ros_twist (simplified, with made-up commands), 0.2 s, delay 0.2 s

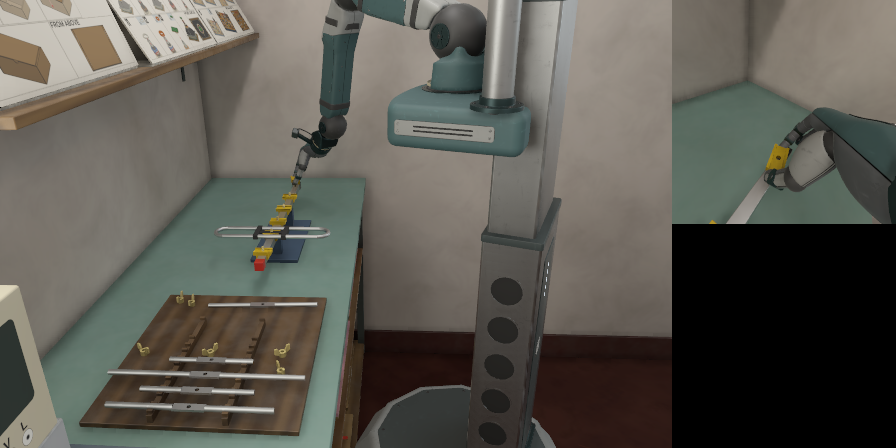R 599 -224 103, 38 26 -89, 54 -84 -1, 22, tips 15 21 125, 15 71 125, 6 45 63. Base. Camera -258 1147 623, 43 -82 -39, -89 -46 -3

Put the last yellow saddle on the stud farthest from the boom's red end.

twist: {linear: {x: -0.006, y: 0.004, z: -0.001}, angular: {x: 0.00, y: 0.00, z: 0.00}}
gripper: {position: 0.007}
thumb: {thumb_x: 0.000, thumb_y: 0.000, thumb_z: 0.000}
index: {index_x: 0.000, index_y: 0.000, index_z: 0.000}
middle: {middle_x: 0.000, middle_y: 0.000, middle_z: 0.000}
cmd_vel: {linear: {x: 0.000, y: 0.000}, angular: {z: 0.00}}
